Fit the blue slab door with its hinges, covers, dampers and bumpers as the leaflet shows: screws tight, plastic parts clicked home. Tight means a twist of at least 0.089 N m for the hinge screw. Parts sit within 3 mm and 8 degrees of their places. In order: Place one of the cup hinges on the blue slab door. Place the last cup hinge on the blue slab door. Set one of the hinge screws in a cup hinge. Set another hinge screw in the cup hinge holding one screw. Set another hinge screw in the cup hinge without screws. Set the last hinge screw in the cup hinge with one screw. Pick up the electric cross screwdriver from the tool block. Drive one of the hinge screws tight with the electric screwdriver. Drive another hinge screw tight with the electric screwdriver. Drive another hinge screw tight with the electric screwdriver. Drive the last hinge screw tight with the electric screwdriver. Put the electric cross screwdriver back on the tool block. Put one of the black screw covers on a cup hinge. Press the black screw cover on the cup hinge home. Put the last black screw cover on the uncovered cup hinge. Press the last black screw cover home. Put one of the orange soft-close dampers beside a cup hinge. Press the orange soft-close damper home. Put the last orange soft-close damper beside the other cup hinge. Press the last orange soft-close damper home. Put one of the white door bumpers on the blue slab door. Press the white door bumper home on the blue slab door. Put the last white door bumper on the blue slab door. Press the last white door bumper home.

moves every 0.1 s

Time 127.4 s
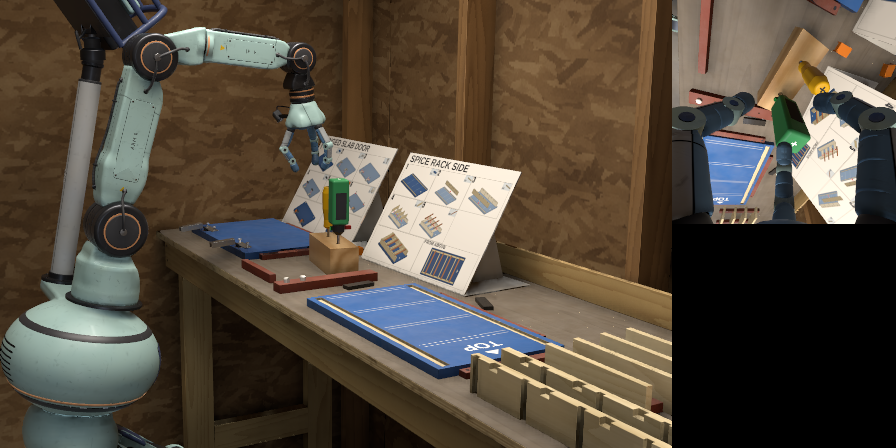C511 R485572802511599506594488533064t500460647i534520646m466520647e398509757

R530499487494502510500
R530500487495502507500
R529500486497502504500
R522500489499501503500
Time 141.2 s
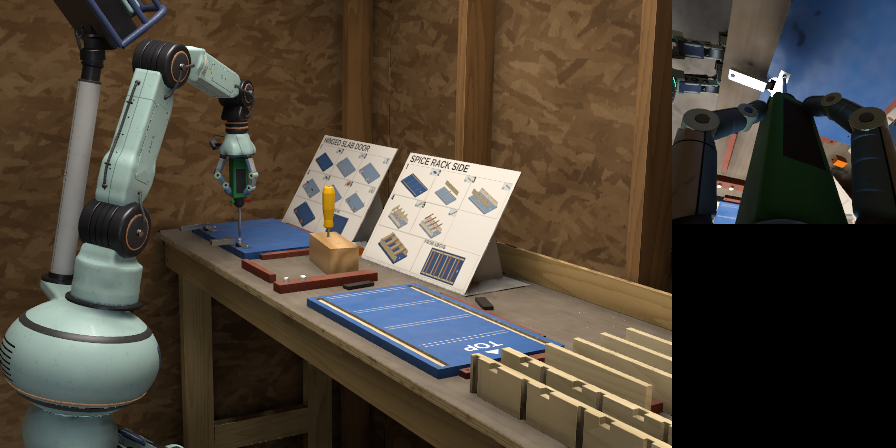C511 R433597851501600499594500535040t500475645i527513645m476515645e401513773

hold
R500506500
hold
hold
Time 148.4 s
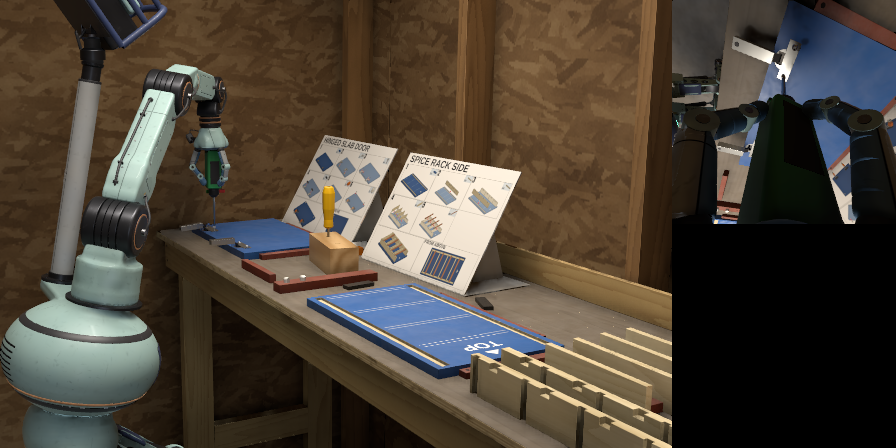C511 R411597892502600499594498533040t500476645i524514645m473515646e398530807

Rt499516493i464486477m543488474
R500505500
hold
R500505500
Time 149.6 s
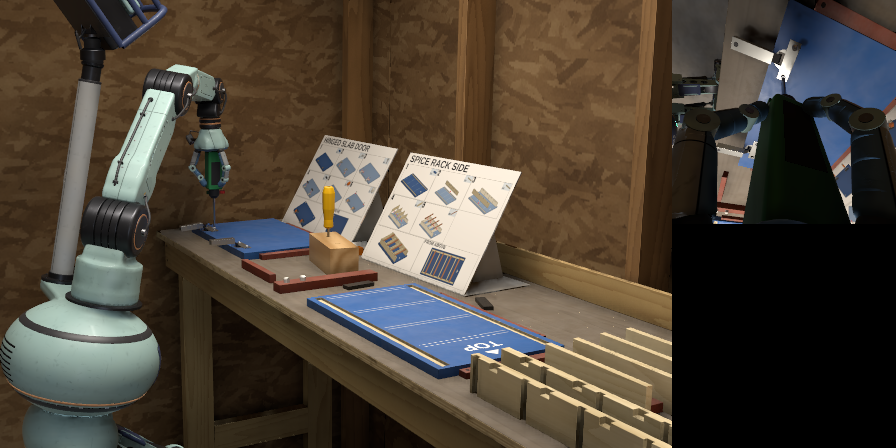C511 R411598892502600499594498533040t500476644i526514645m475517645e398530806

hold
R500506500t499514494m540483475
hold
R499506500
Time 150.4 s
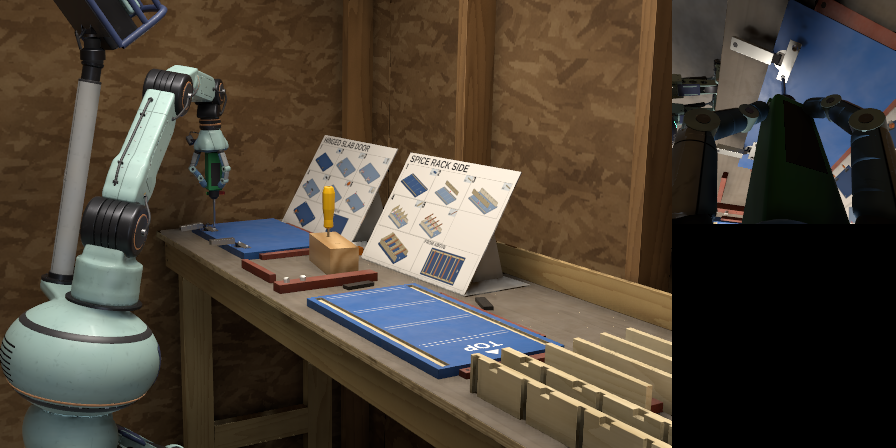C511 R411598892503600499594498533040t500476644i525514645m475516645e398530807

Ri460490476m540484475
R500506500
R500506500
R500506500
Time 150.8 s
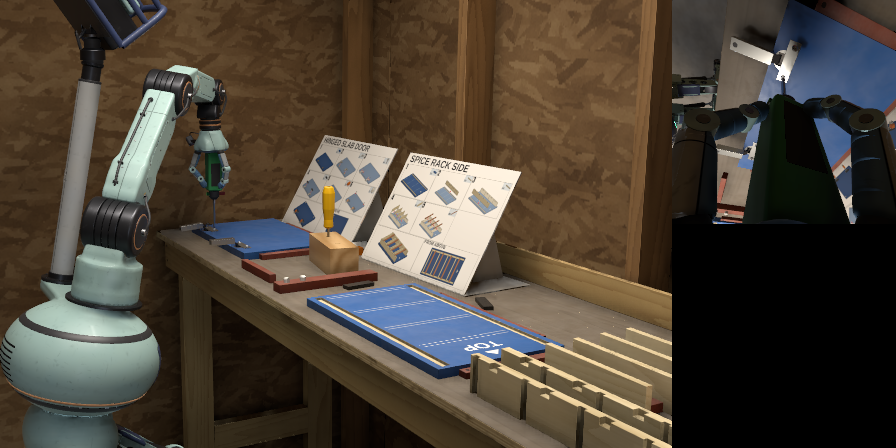C511 R411599892502600499594498533040t500476644i525515645m474516645e398530807

hold
R500506500
hold
R500506500
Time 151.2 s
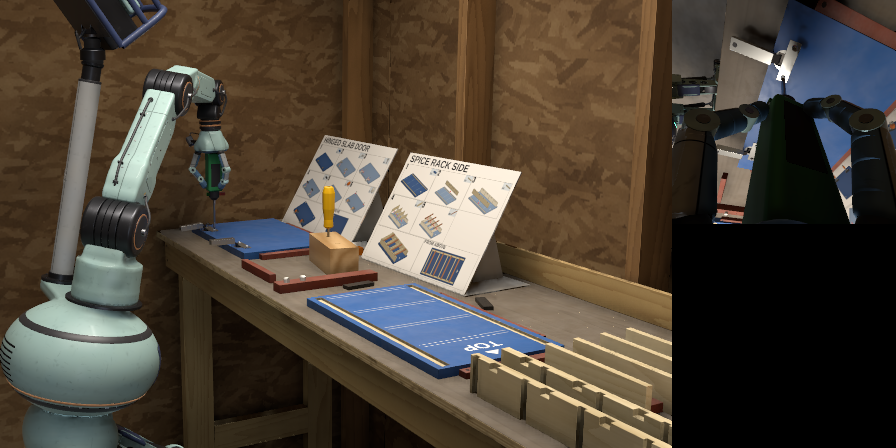C511 R411599892502600499594498533040t500476644i525515645m474516645e398530807

hold
R499506500
hold
hold
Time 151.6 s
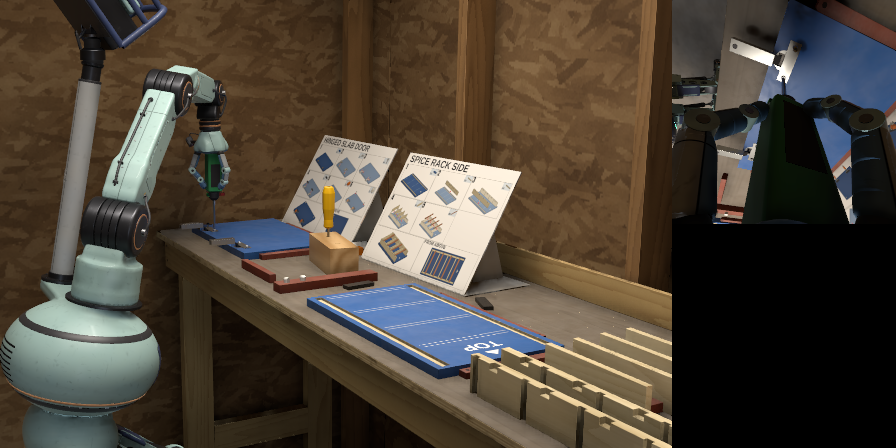C511 R411599892503600499594498533040t500476644i526514645m475517645e398530807

hold
Rt499513494i459491476m539483475
hold
Rm540480473
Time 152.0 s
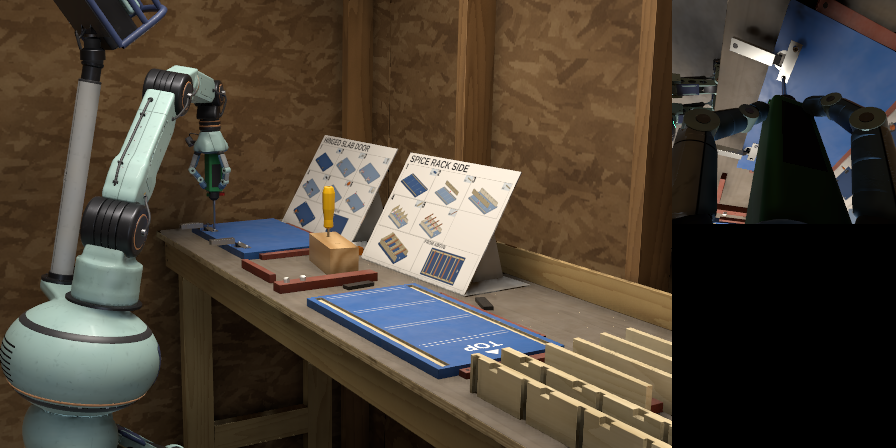C511 R411599892503600499594498534040t500477644i527513645m477519645e398530806

Rm540479472
R500505501i456494476m539476471
R500502501
R500499501t500513494i453498475m534472473
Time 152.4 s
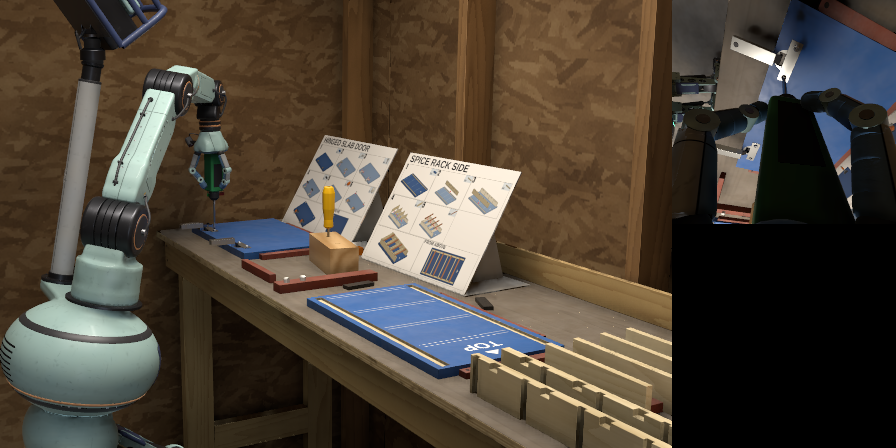C511 R411599892503600499594498535040t500476644i530509645m480522644e398530806

R500498501499497500500
R500497501500489500500t500514494m534471472
R499497500500485500500
R499497499500484500500t500516493i455497475m534475474
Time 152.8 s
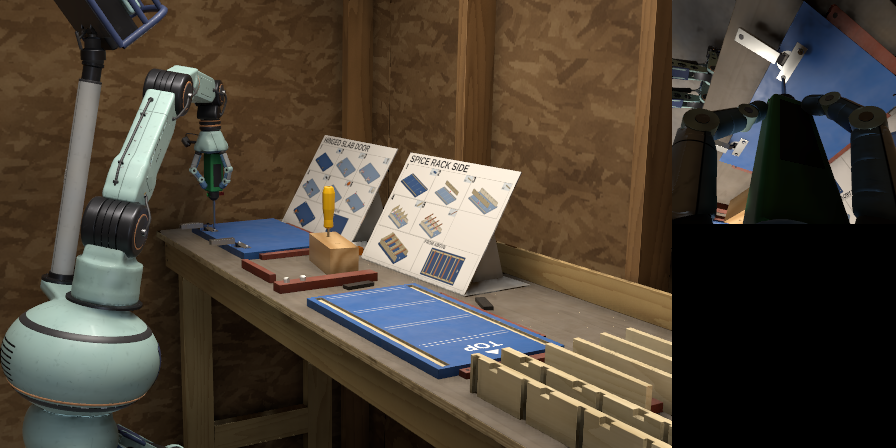C511 R411599892502600499585498552040t500475645i526512645m476516645e398530806

R499497499500483499500i456495475m535478475
R500497499500483499500
R500492499500489500500i460492477
R500486499500496500500i462490477m541483475
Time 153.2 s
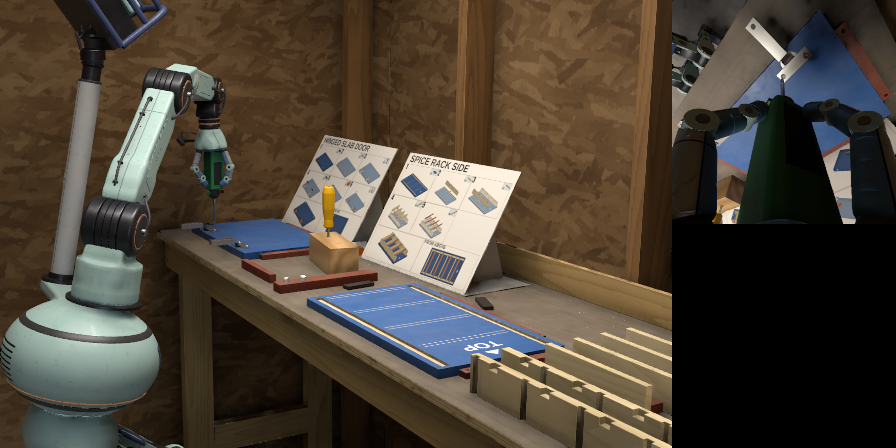C511 R411597892503600500573498568040t500476645i521516644m471512645e398530806

R499487502500502500500m542484475
R497490506499507500500
R494493510499511500500i463489477m542485474
R493496513500514500500
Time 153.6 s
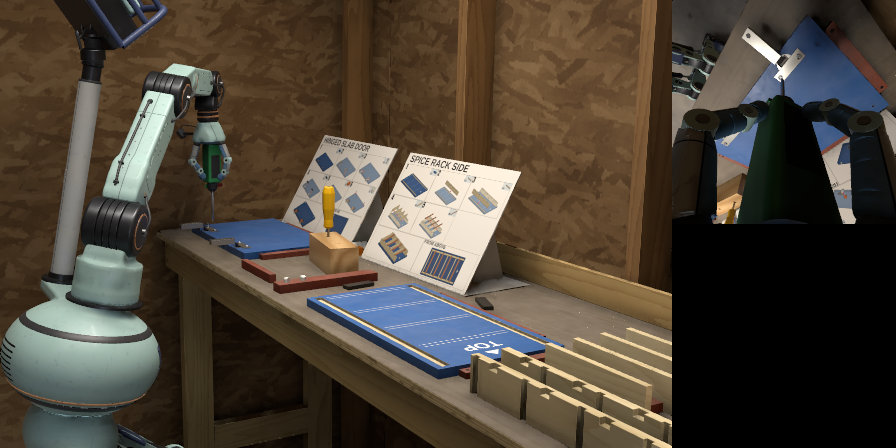C511 R409593895503600499581498559040t500476645i522516644m471513645e397532809

R492497514500515500500
R492497514500515500500t499515493i463488477m543485474
R492497514500515500500t499515493i464488477m543486474
R492497514500515500500t499515493
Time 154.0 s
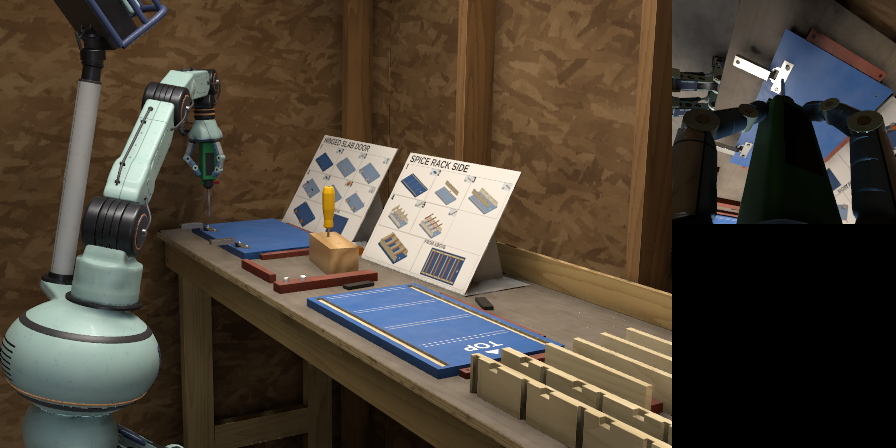C511 R405592901503600498592498539040t500476645i522515644m471513646e395538816

R495498510501511500500t499515493
R498499504t499515493m543486474
Rt499515493
Rt499515493
Rt499515494i464488478m543486474
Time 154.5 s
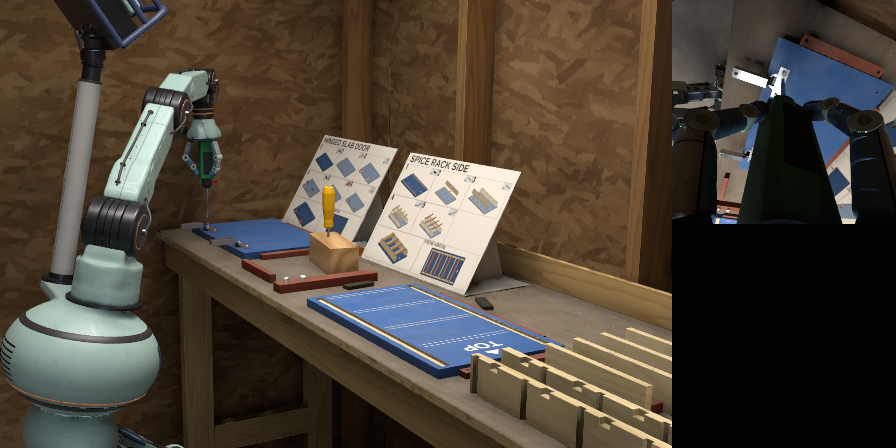C511 R404592903502600498595498532040t500476645i522515644m471514646e394541818

R500501500t499515494
R500505501500501500500t499515494m543487474
R500507501t499515494
R500507501501501500500t499515494
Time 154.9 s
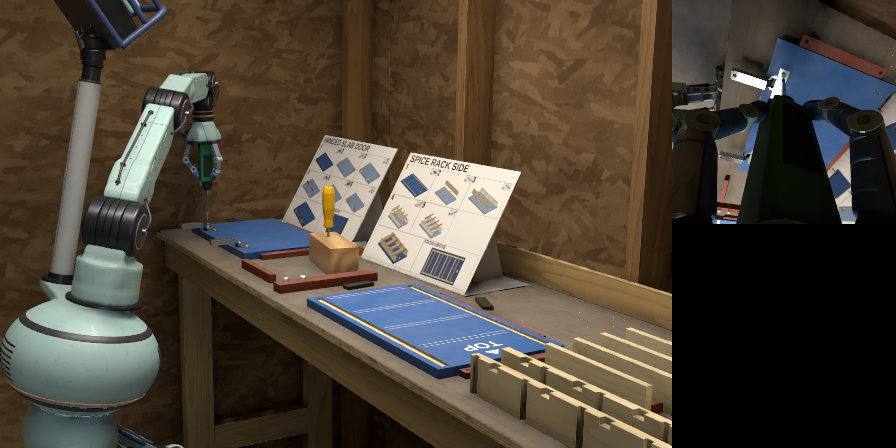C511 R404594904502600498595498532040t500476645i523515645m472514646e394542819

R500506500t499515493m543486474
R500506500t499515493
R500506500t499515493i464488478
R500506500t499514494m543487474
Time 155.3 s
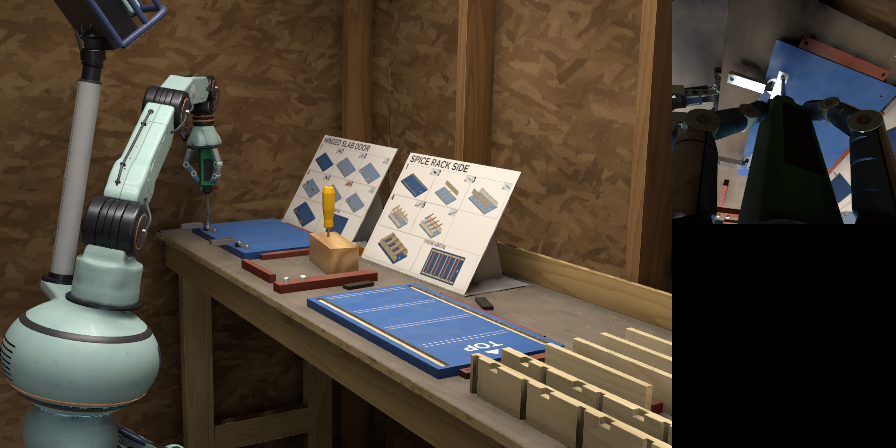C511 R404597904502600499595498531040t500476645i523515645m472515646e394541818

R500506500t499514494
R500506501t499514494
Rt499514494
R500506501t498514494m543486474
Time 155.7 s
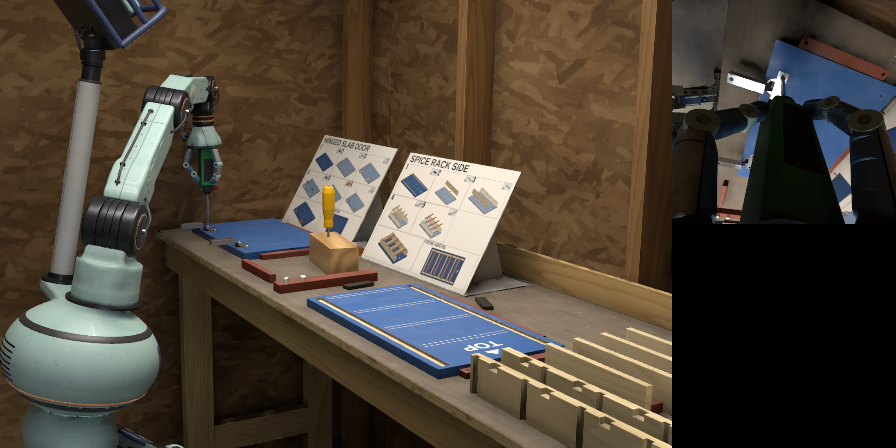C511 R404597904503600500595498531040t500476645i523514645m473515645e394541818

R500507501t498514494
Rt498514494
Rt498514494m543486474
R500507501t498514494
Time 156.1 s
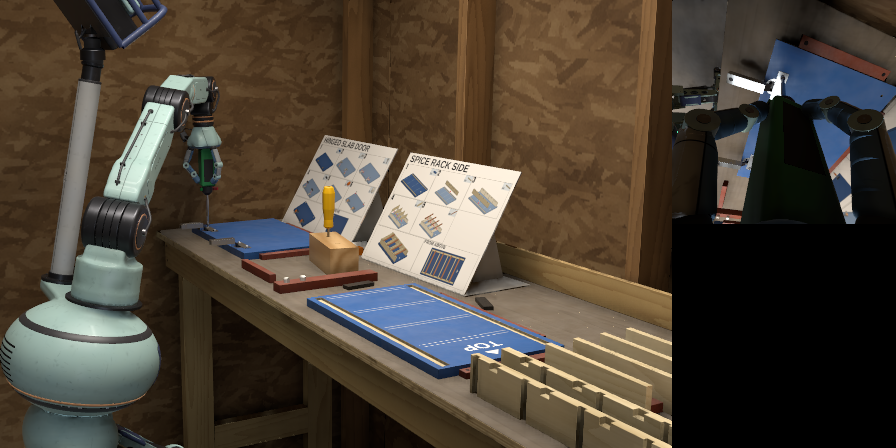C511 R404597904503600500595498531040t500476645i524514645m473516645e394541818

Rt498513494
Rt498513494
R500507501t498513494
Rt498513494i463489478
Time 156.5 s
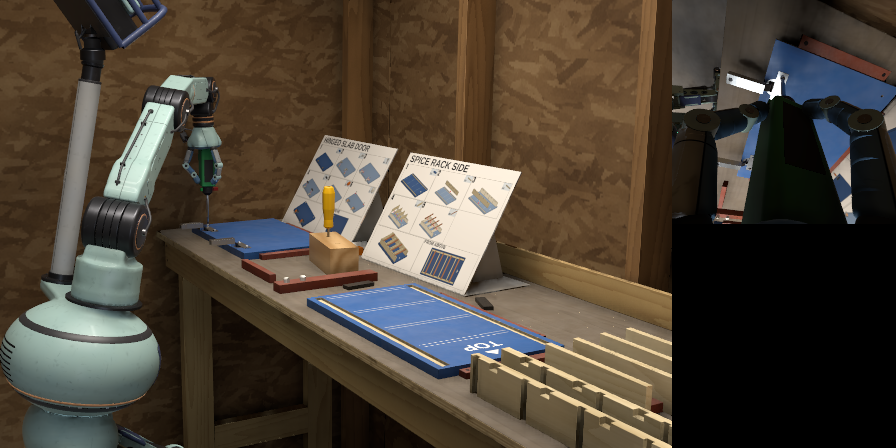C511 R404598904503600500595498531040t500476644i524514645m473516645e394541818

Rt498513495
R500507500t498513495
Rt498513495
R500507501t498513495i463490479
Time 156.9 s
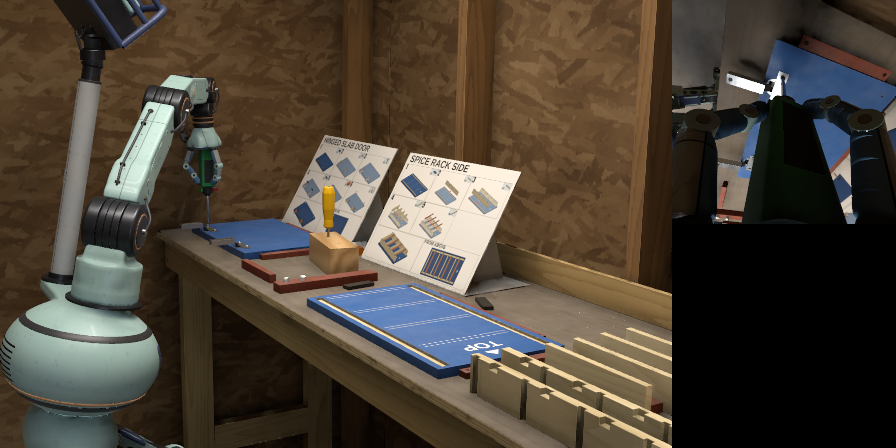C511 R404598904503600500595497531040t500476644i524514645m473516645e394540817

Rt498513495
R500507501t498513495
Rt498513495
R500507501t498513495
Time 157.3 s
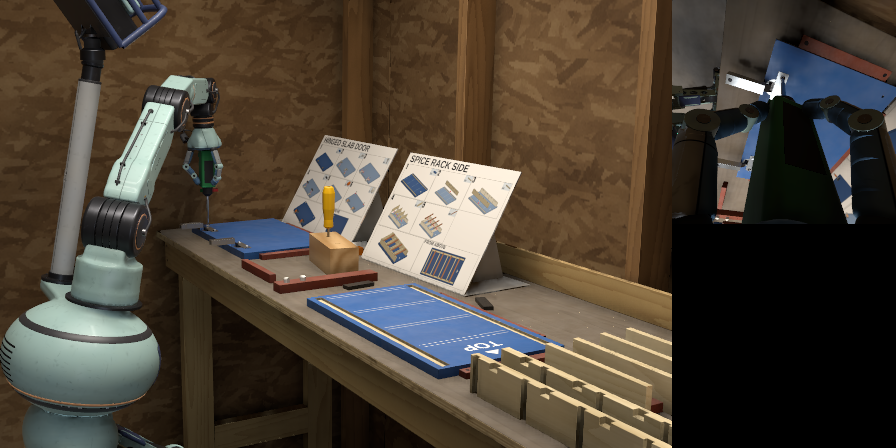C511 R404598904503600500595498531040t500476645i524514645m473516645e394541818

Rt498512495
R500507501t498512495
Rt498512495
R500507501t498512495
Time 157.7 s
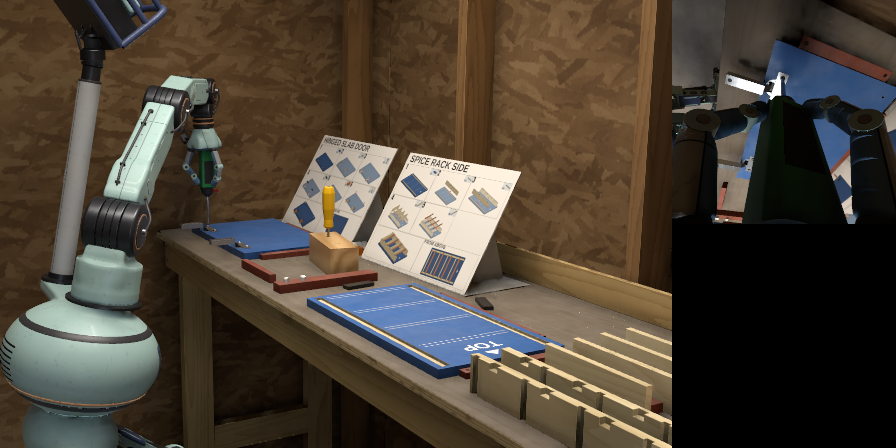C511 R404599904503600500595498531040t500476644i524514645m473516645e394541818

Rt498512495
R500507501t498512495
Rt498512495
R499507501t498512495
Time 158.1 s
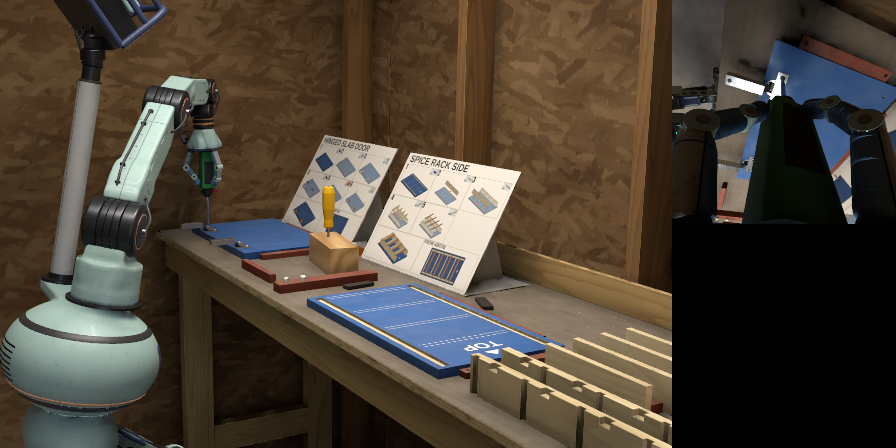C511 R404599904503600500595498531040t500476644i524514645m473516645e394541818

R499507501500501500500t498513495
R500507501t498512495
Rt498512495
Rt498512495
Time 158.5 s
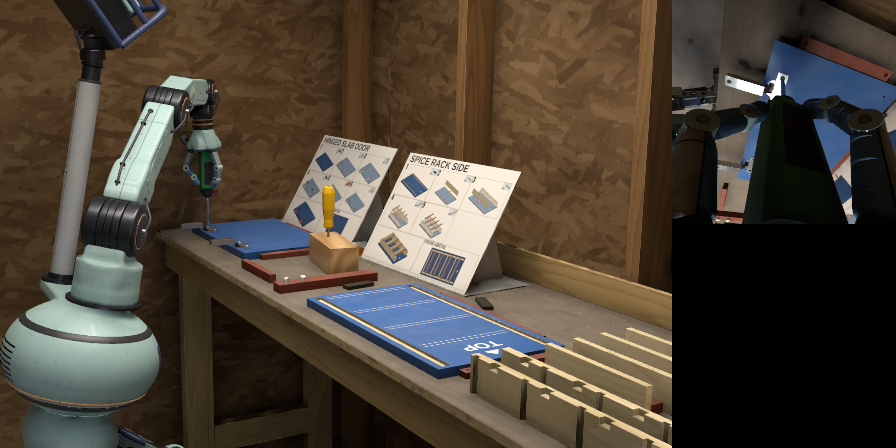C511 R404599904503600500595497530040t500476644i524514645m474517645e394540817

Rt498513495i463491479
Rt498513495
Rt498512494m541482473
Rt498512495i460493479m540480472
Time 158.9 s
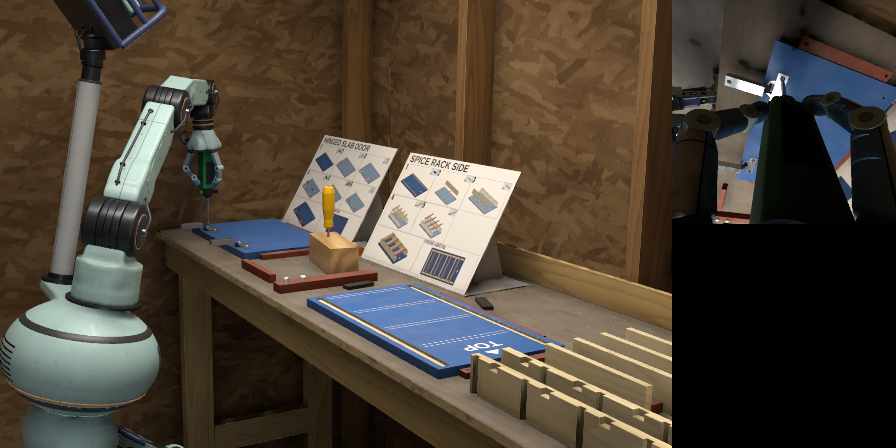C511 R404599904503600500595497531040t500477644i528511645m478521645e394540817

Rt498512495i459495479m539477472
Rt498512495
Rt498512495i457498479m536474473
Rt499513494m535473473
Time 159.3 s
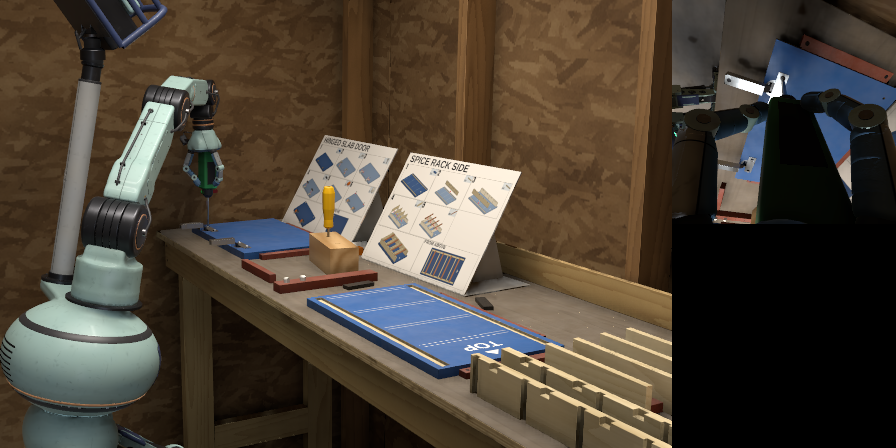C511 R404599904503600500595497532040t500477644i529509645m480523644e394540817

R500503501t499513494m534473473
R500499501t499513494i457499479m534472473
R500498501500497500500t499513494m535471472
R499498501500491500500t499514494m535471471
R499498500500487500500
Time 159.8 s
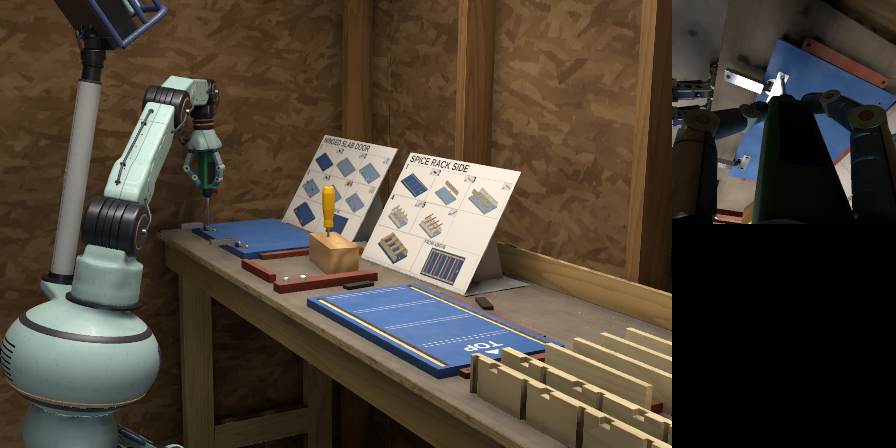C511 R405599904503600499592498540040t500476644i528510645m478520645e394541818

R499498499500486500500t499515493m534474474
R499498499500485500500t499516493i459497479m534476475
R500498499500485500500
R500498499500485500500
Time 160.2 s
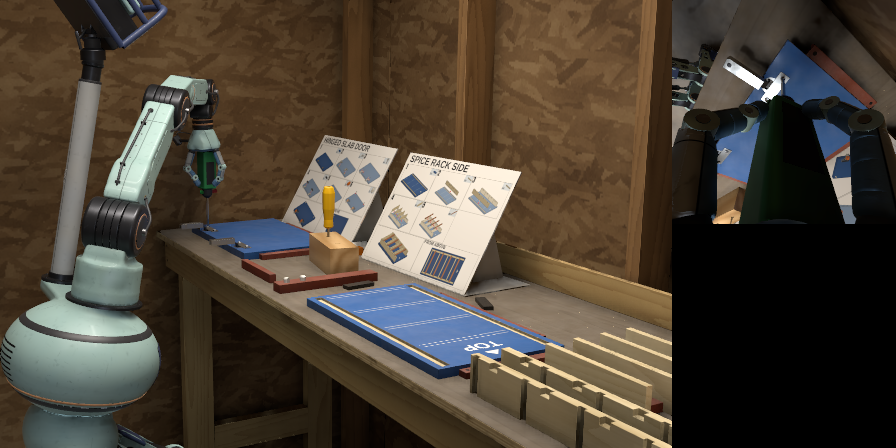C511 R404599904503600500580498560039t500476645i523515645m472514645e394540817

R500497499500485500500t499516493i465492481m540482475
R500497499500484500500t499516493
R500498499500485500500t499516493
R500494499500490500500t499516493m542484475
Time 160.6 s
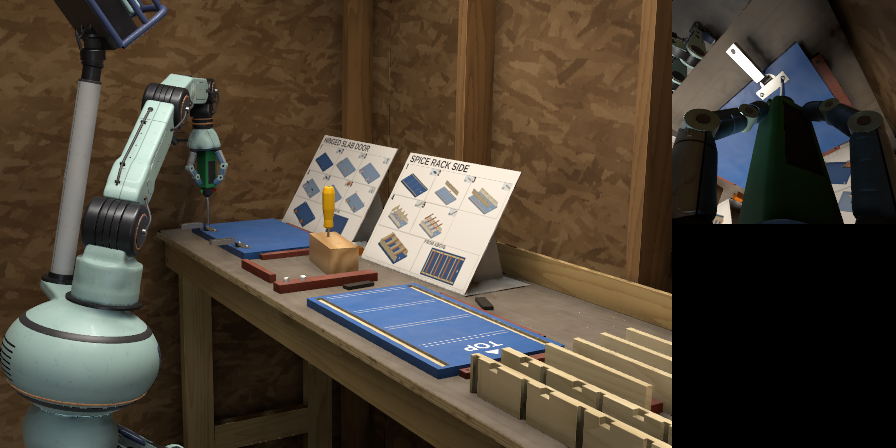C511 R404598904502600501563498577039t500476645i522516645m471513645e394539816

R500487499t498515493i466491481
R506476491500501499500t498515493
R514466480500504499500t498515493i466490481m542484474
R520463469500506500500t498515493
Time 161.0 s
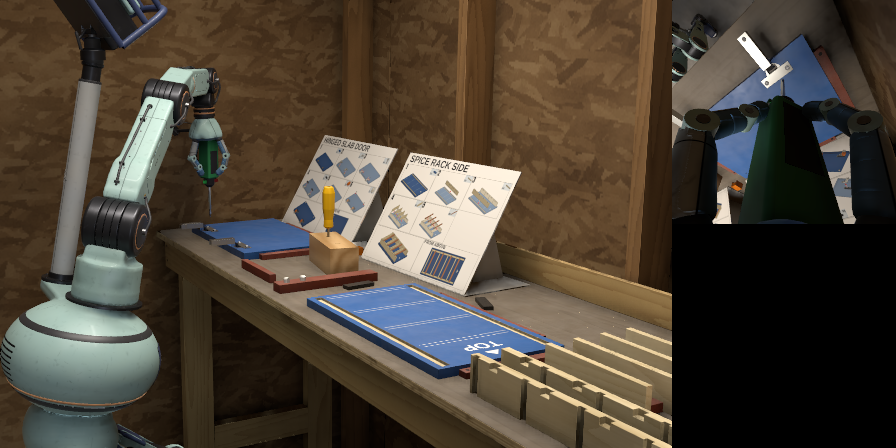C511 R407589899503600501563497578040t500476645i522515645m471513645e395535812

R524468464500508501500t498515493m542485474
R526475460499508500500t498515493i466490481
R527483458499508500500t498515493m542485474
R528488455500509500500t498515493
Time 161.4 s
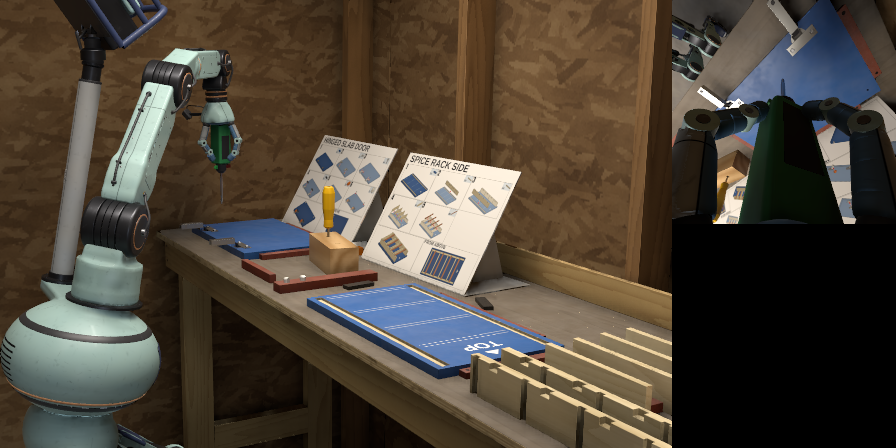C511 R418578882503600501572498570040t500476645i523515645m472514645e399523797

R529492454500509500500t498515493i466490481
R529495455499508500500t498515493m542485474
R529496456499508500500t498515493
R529497456499508500500t498515493
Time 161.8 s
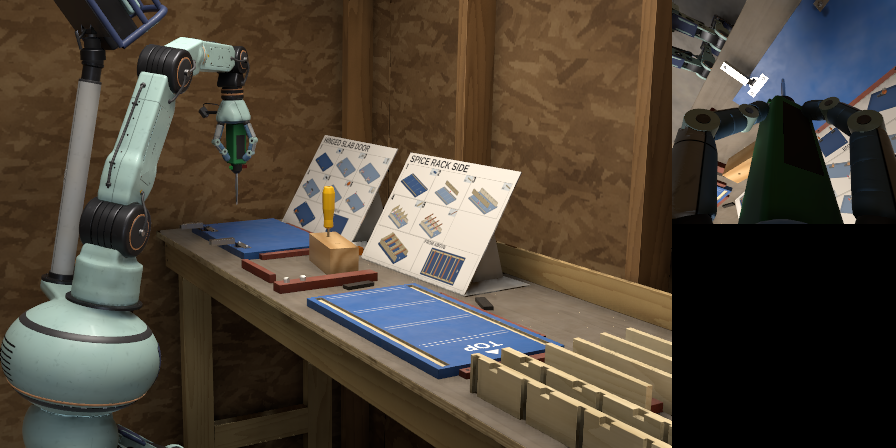C511 R432576862502600500580498560040t500476645i523515645m472514645e401515780

R528498456499508499500t498515493
R528498457500508499500t498515493m543485474
R529498457500508500500t498515493
R529499457499508500500t498515493
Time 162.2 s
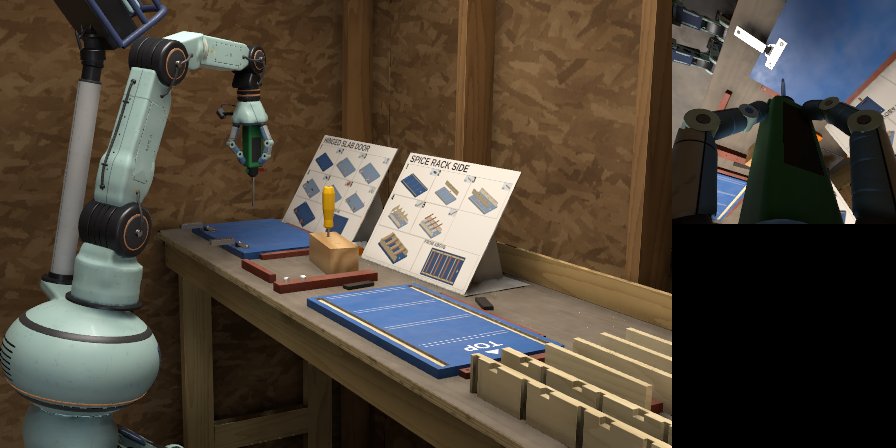C511 R444575843502600500587498550040t500476645i523515645m472514645e400511767

R530500457499508499500t498515493
R531501457499508499500t498515493m543485474
R533501456499508500500t498515493
R534502458499508500500t498514493
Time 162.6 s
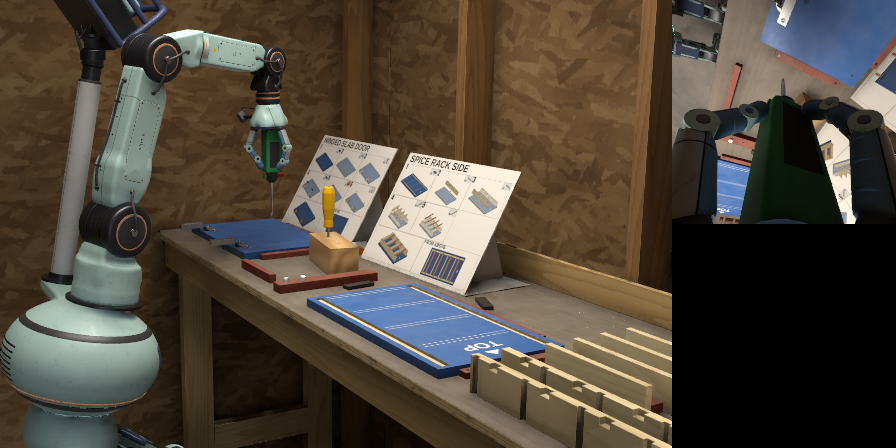C511 R458576824502600500592498538040t500476645i523515645m472515645e398509760

R534502460499508499500t498514493i465490480
R535503462499508499500t498514493m543486474
R538504463500508499500t498514494
R541506468500508499500t498514494
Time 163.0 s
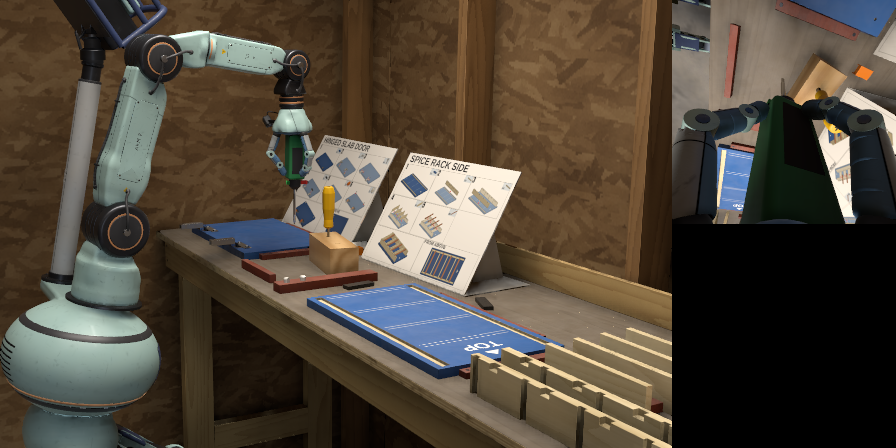C511 R474578807502600500596498527040t500476644i523514645m472515645e400509759

R544508472499508499500t498514494
R547510478499506500500t498514494
R548512484499504500500t498514494
R534509491499502499500t498514494
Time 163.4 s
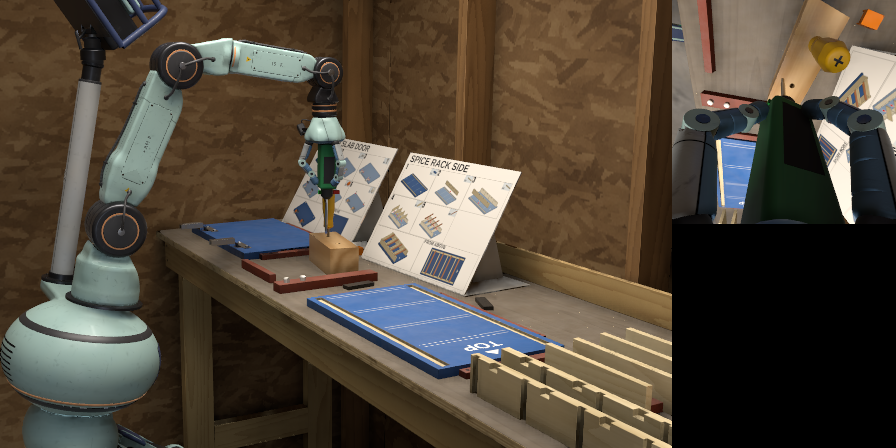C511 R494582796502600499598499517040t500476644i523514645m472515645e413514763

R515504498t498514494
R502499501t498514494
Rt498514494
Rt498514494
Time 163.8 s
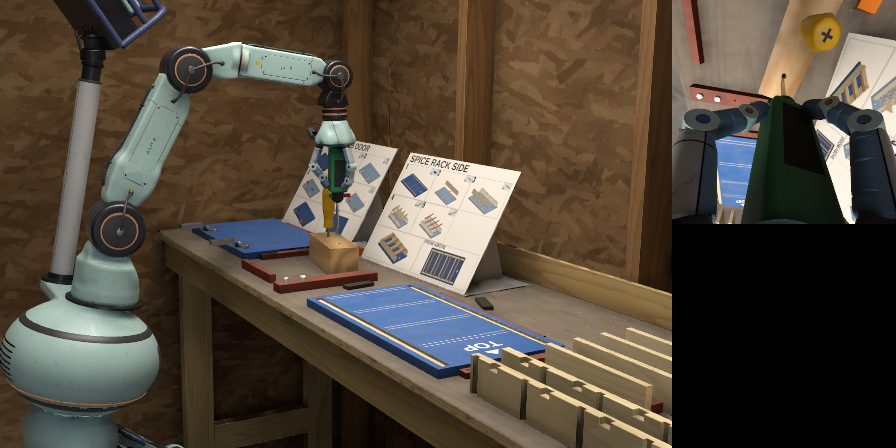C511 R498584796503600499599498517040t500476644i523514645m472515645e416516764

Rt498514494
R500501500500501500500t498514494
R500505500500504499500t498514494i464491480
R500510500500506498500t498514494
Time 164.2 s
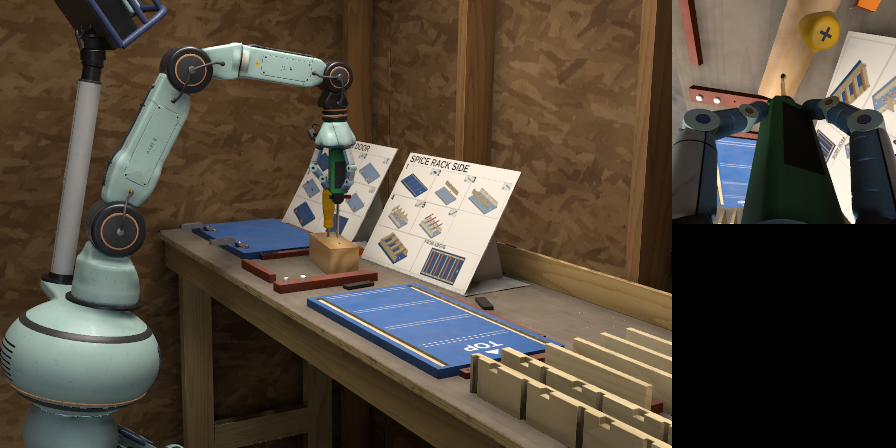C511 R498585796503600498599497514040t500476644i523514645m472515645e416516764

R500514500t498514494
R500516500t498513494
R500521500t498513494
R500526500t498513494
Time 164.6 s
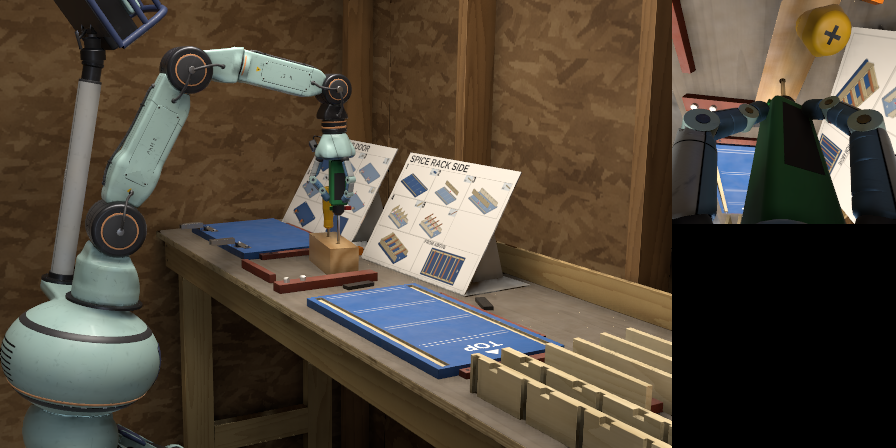C511 R498593796504600498599496511040t500476644i523514645m472515645e416516764

R500528500t498513494
R500525500t498513494
R500514500t498513494m543486474
Rt498513494
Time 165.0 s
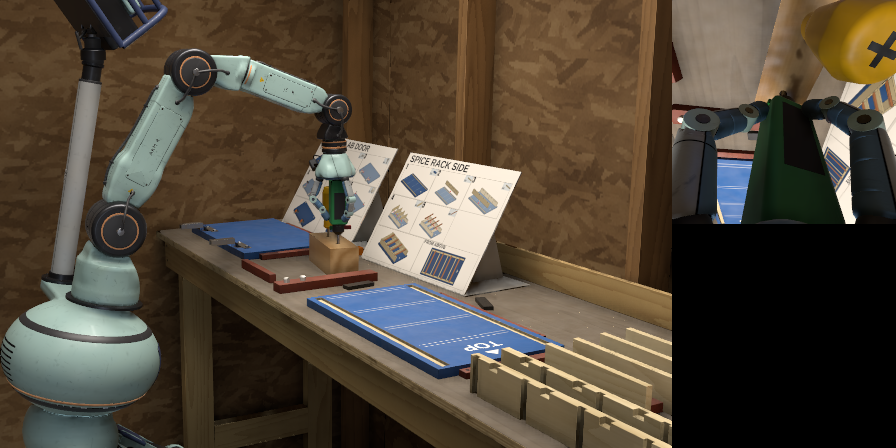C511 R498603796504600498599496511040t500476644i523514645m472515645e418517765

Rt498513494
Rt498513494
R500499500t499512495i471492485m539486480
Rt499501501i479497493m525492490
Rt499477507i506507505m501503504
Rt500459507i529519506m476517505
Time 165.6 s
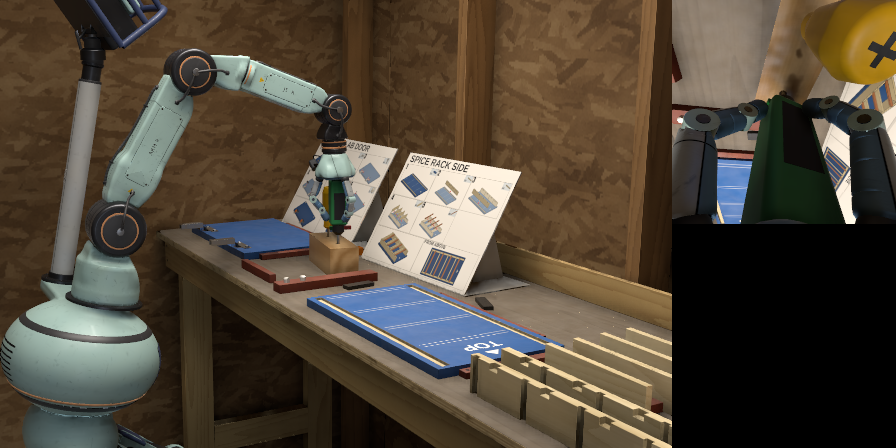C511 R498603796504600498599496511044t500471647i525515646m472515646e418517765

Rt500450501i539523503m461523502
Rt500466496i539520497m461521497
Rt500481495m475512495
Rt500492497
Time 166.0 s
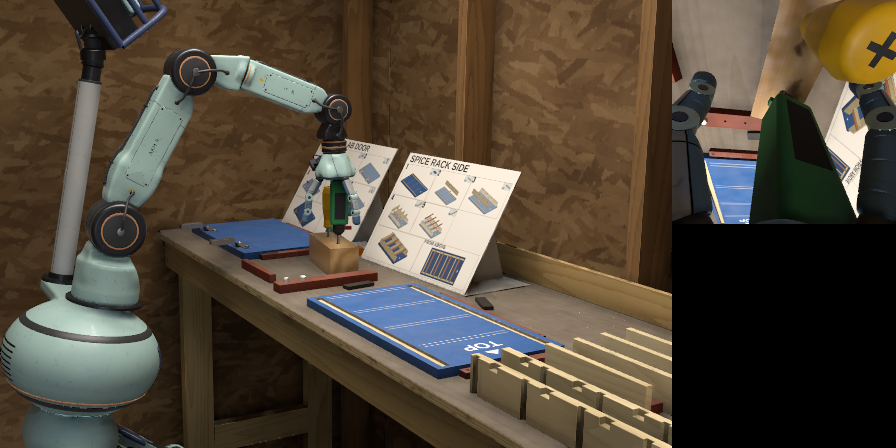C511 R498603796504600498599496511139t500422648i567539649m433539648e418517765

Rt500495498
Rt500497499i502501499
hold
R500495500t500507500i497498500m504498500
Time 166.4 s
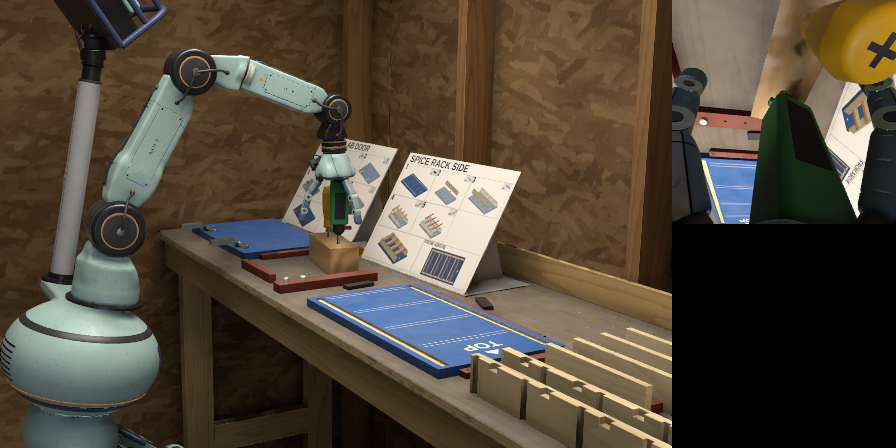C511 R498603796504600498599496511142t500417646i571541647m429541647e418517765

R500479500t500507500
R500465500i496498500m504498500
R499460500t500504502i494496502m506497502
R500460500t500499500i500500499m500500499
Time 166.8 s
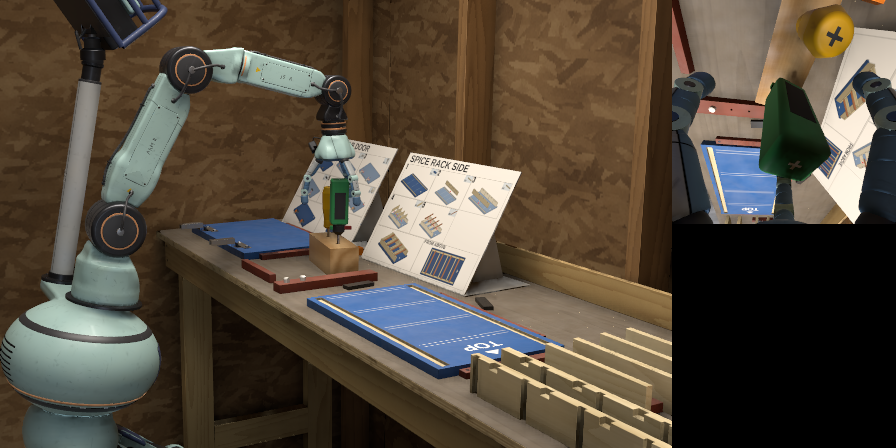C511 R498590796504600498599496511136t500424647i566538647m434538647e415516764

R500460500500500501500t500507502i490494503m510494503
R503465495t500498499i502501499m498501499
R511480479500502500500t500510499i492496499m508496499
R518495465500503500500t500509499i495497498m505497498
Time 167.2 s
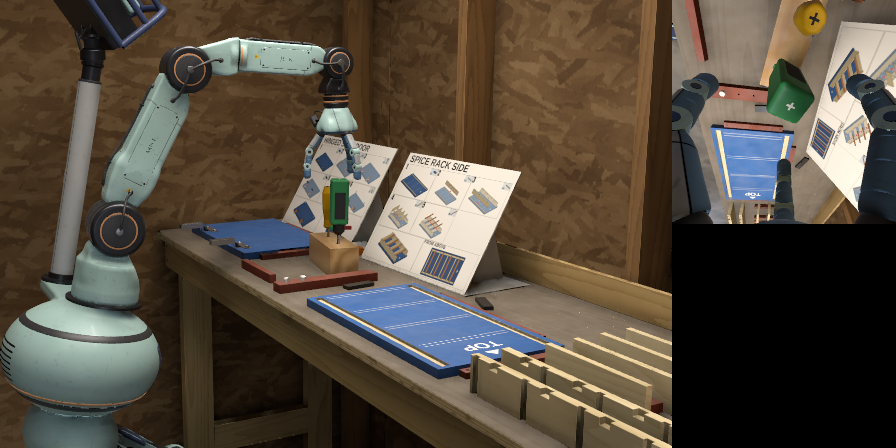C511 R500576792504600498599496510127t500427647i561535648m439535648e416516763

R521500460500503501500t500510499i493496498m507496498
R519501465500502501500t500507499i492495499m508495499
R511501481500501500500t500506500i490494500m510494500
Rt500505500i489494500m511494500
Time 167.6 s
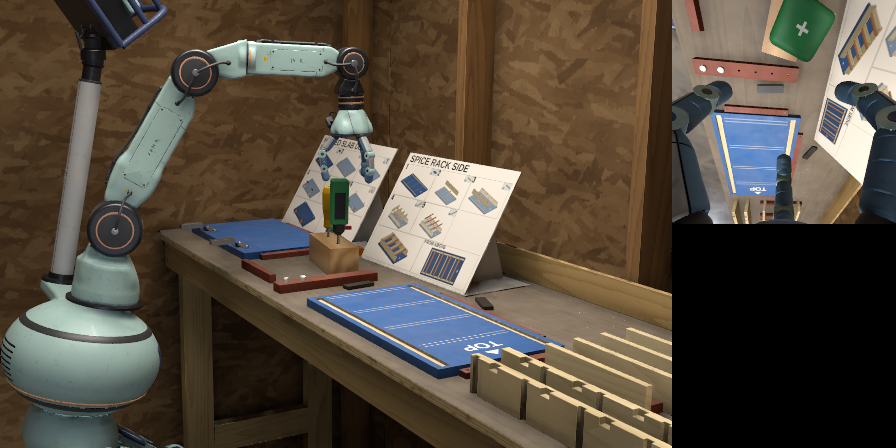C511 R508576778503600499600497507102t500440646i551529646m449529646e421517760

Rt500506500i489494500m511494500
Rt500507500i490494498m510494498
R500500500t500508500i490494494m510494494
Rt500508500i490494490m510494490 B502496500
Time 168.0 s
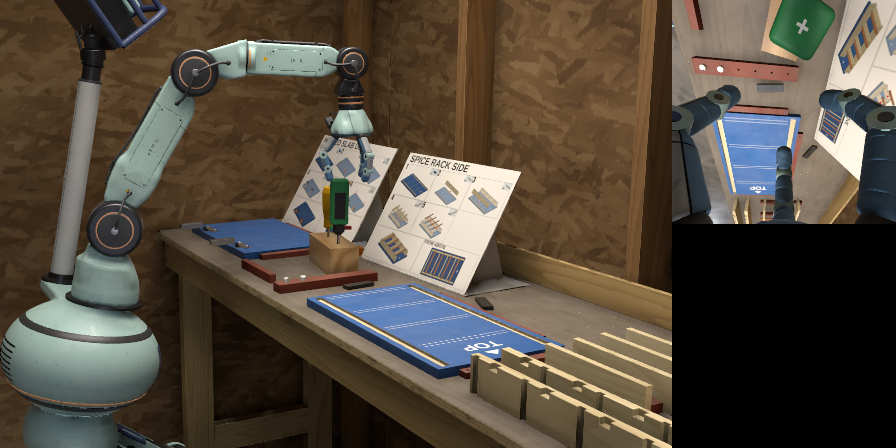C511 R508576778503600499600497507077t500448647i537522644m463522644e421517760

Rt500509499i490494488m510494488 B506489500
Rt500512493i496498494m504498494 B510482500
Rt500512490i497498496m503498496 B513476500
Rt500511488 B515471500
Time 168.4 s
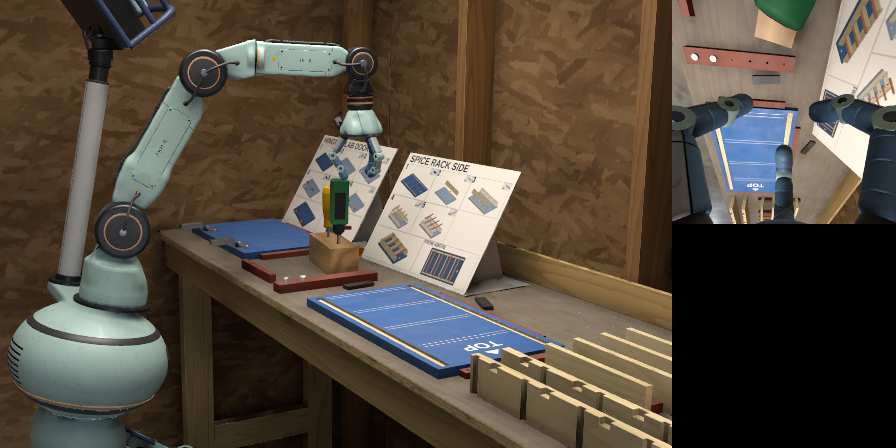C511 R514576774503600499600497507054t500462641i529517634m471517634e427517756

Rt500513494i490494494m510494494 B517468500
Rt500499501i499500499m501500499 B517468500
Rt500499499 B517469499
Rt500502498i497498499m503498499 B515473499
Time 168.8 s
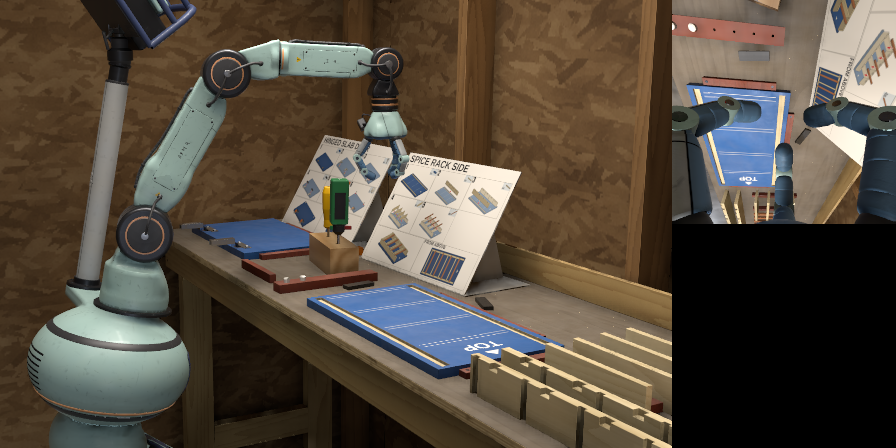C511 R528576765503600499600497507045t500467636i525515632m475515632e440517747

Rt500501498i502501501m498501501 B512477500
Rt500500499 B509483500
Rt500498499 B505490500
hold
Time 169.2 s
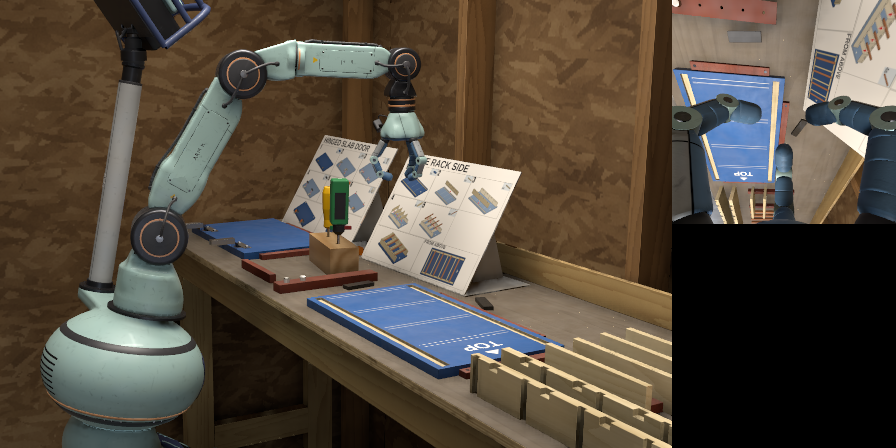C511 R536576759503600499600497507046t500469633i526515632m474515632e448517742

hold
hold
hold
hold
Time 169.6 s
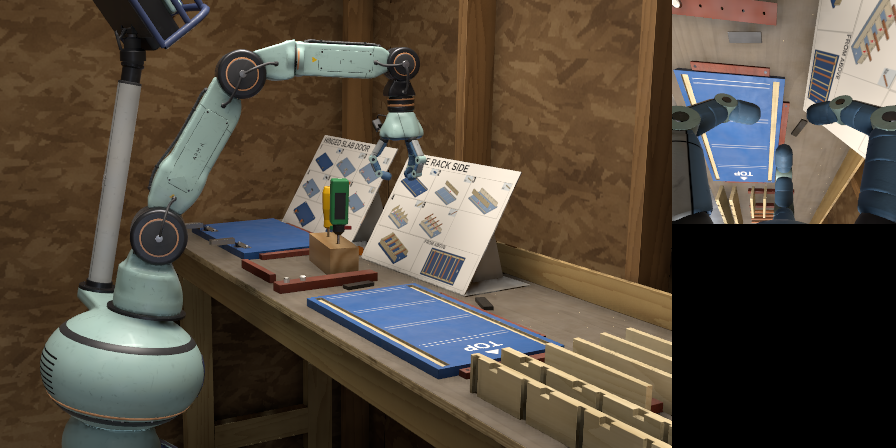C511 R535576760503600499600497507047t500468633i527515633m473516633e448517742

R514513489
R527527478
R532533474500501500500
R530532474500502500500
